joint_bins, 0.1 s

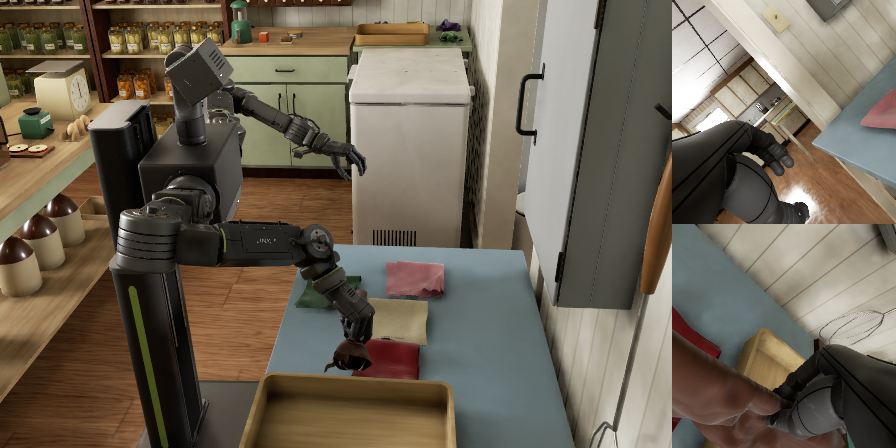R joints -4 110 -5 129 59 -64 72, 427 -409 907, -7 -16 -98, 93 -37 0, 0, tips 12 31 105, 21 39 105, 5 41 105, -8 36 47, -18 35 43. L joints 67 112 -83 141 29 -14 59, 406 319 927, 47 -16 -87, -82 28 -50, 34, tips 12 -16 104, 20 -62 106, 5 -63 105, -8 -34 55, -18 -33 50. Torso joints 617. Base. Camera 463 -1378 1675, -6 88 -47, 100 5 -3

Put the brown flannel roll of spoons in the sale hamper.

127 128 128 128 128 128 128 0 128 128 128 128 128 128 128 128 128 128 128 128 128 128 128 128 128 128 128 128 128 128 109 128 128 128 128 128 128 128 128 128 128 128 128 128 128 128 128 128 125 128
